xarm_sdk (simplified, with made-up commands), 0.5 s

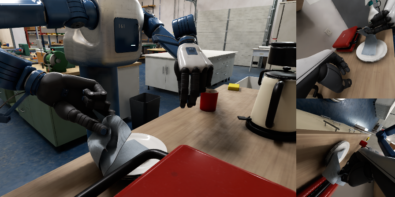R 649 -521 128, 95 5 -30, -16 92 -36, 0, tips 17 54 178, 34 67 177, 4 73 179, -15 61 79, -31 59 72. L 688 -213 133, 2 -2 -100, -73 68 -3, 25, tips 21 -44 177, 33 -90 178, 9 -90 178, -14 -57 94, -30 -56 85. Camera 989 -747 344, -62 71 -32, 75 66 0
right.set_servo_cartesian([649.4, -520.9, 128.2, -129.8, 62.3, -123.3])
right.set_gripper_position(0)
right.move_thumb(17.0, 53.5, 177.6)
right.move_index(33.7, 67.5, 177.1)
right.move_middle(4.0, 72.7, 178.9)
right.move_ring(-14.6, 60.8, 79.3)
right.move_little(-31.1, 59.2, 71.9)
left.set_servo_cartesian([687.5, -213.0, 132.9, -178.1, -0.1, -133.0])
left.set_gripper_position(154)
left.move_thumb(21.1, -43.7, 176.8)
left.move_index(33.4, -89.6, 178.3)
left.move_middle(8.9, -89.7, 178.0)
left.move_ring(-13.8, -57.1, 93.7)
left.move_little(-30.3, -55.5, 84.6)

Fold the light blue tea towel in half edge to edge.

right.set_servo_cartesian([651.1, -495.5, 128.2, -125.8, 43.5, -109.6])
right.move_thumb(25.4, 92.2, 162.0)
right.move_index(28.7, 53.4, 171.4)
right.move_middle(7.1, 55.7, 169.7)
right.move_ring(-15.0, 61.3, 79.0)
right.move_little(-30.3, 58.8, 72.3)
left.set_servo_cartesian([687.5, -213.2, 133.1, -178.1, -0.1, -133.1])
left.set_gripper_position(156)
left.move_thumb(21.2, -43.4, 176.9)
left.move_index(33.2, -90.3, 178.6)
left.move_middle(8.9, -90.2, 178.1)
left.move_ring(-13.8, -57.1, 93.8)
left.move_little(-29.5, -55.8, 84.9)
